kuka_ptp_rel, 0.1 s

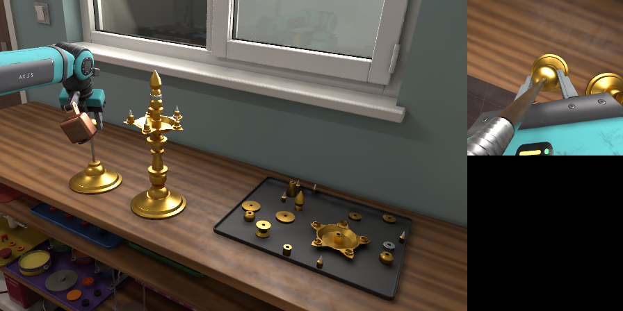R joints 7 -20 114 8 63 160, 542 -34 194, 40 8 -91, 18 -98 0, 46. Base. Camera -474 -572 622, 90 9 -42, 13 -99 6

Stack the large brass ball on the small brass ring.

PTP_REL {A1 -0.01, A2 0.17, A3 1.99, A4 0.20, A5 -2.14, A6 -0.37}
GRIP(36.2)
